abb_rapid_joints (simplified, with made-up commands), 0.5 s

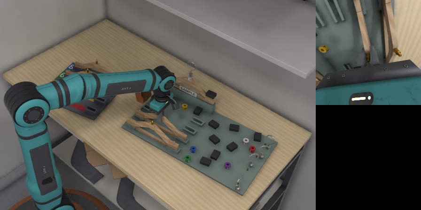R joints 29 -5 113 0 71 -111, 528 -255 79, 0 0 -100, -99 13 0, 11. Camera -612 -798 1376, 65 32 -69, 46 -89 3
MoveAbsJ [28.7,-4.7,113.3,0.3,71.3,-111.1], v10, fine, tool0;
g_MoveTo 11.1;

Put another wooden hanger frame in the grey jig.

MoveAbsJ [25.1,-6.6,110.7,-0.1,76.7,-108.4], v100, fine, tool0;
g_MoveTo 0.1;
